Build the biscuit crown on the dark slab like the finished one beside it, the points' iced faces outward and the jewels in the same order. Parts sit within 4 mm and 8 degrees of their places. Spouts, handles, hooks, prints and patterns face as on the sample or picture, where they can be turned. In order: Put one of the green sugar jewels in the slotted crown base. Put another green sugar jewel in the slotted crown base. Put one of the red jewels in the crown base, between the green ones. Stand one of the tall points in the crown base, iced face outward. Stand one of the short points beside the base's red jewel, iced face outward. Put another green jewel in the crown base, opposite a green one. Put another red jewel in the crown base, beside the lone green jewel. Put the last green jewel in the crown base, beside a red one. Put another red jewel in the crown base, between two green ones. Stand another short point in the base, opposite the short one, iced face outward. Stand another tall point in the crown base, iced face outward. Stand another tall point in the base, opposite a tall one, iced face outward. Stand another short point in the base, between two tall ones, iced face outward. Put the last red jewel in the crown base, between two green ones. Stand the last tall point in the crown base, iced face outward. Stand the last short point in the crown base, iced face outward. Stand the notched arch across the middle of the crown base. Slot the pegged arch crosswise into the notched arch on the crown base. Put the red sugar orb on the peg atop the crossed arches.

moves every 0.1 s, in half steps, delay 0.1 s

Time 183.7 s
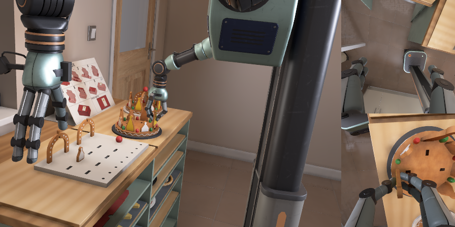C516 R493619629496600501405496529003t500490645i512510646m488510646e556520598 L452556391500600500509500600126t500575645i512426647m488426647e490435359

R503500496
R502502499
R502504499
R502506499
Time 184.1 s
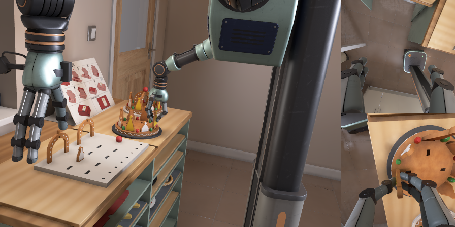C516 R493620629496600504405495529003t500490645i512510646m488510646e557520597 L452556391500600500509500600126t500575645i512426647m488426647e490435359

R502508499
R501508497
R501508497
R502506499
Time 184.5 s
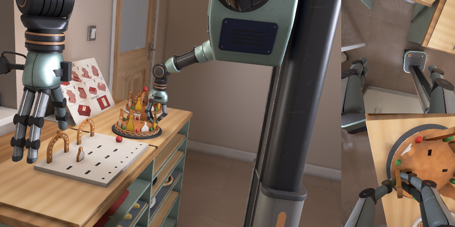C516 R493622629496600504405495529003t500490645i512510646m488510646e557523596 L452556391500600500509500600126t500575645i512426647m488426647e490435359

R502506499t500510496
R502506499
hold
hold
